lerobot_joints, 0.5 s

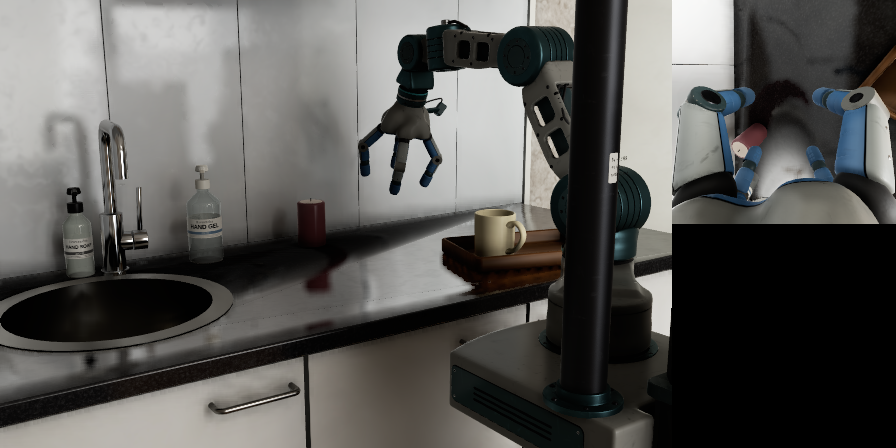R joints 48 -52 24 71 2 66 -144, 683 -98 1054, 33 1 -94, -78 57 -27, 105, tips 0 -62 157, 62 0 157, 0 61 157, -61 0 157. Torso joints 551. Camera -636 831 1286, 84 -50 -20, -51 -86 -2
{"j1.pos": 48.0, "j2.pos": -51.6, "j3.pos": 23.5, "j4.pos": 71.3, "j5.pos": 2.1, "j6.pos": 65.9, "j7.pos": -143.9, "grip.pos": 65, "thumb_x.pos": 0.0, "thumb_y.pos": -62.3, "thumb_z.pos": 156.9, "index_x.pos": 61.6, "index_y.pos": 0.0, "index_z.pos": 157.1, "middle_x.pos": 0.0, "middle_y.pos": 61.4, "middle_z.pos": 157.3, "ring_x.pos": -61.4, "ring_y.pos": 0.0, "ring_z.pos": 157.4, "t1.pos": 551.0}

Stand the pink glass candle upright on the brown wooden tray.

{"j1.pos": 28.5, "j2.pos": -39.2, "j3.pos": 37.3, "j4.pos": 51.9, "j5.pos": 9.1, "j6.pos": 71.2, "j7.pos": -143.8, "grip.pos": 65, "thumb_x.pos": 0.0, "thumb_y.pos": -62.1, "thumb_z.pos": 156.9, "index_x.pos": 61.8, "index_y.pos": 0.0, "index_z.pos": 157.1, "middle_x.pos": 0.0, "middle_y.pos": 61.7, "middle_z.pos": 157.3, "ring_x.pos": -61.4, "ring_y.pos": 0.0, "ring_z.pos": 157.4, "t1.pos": 551.0}
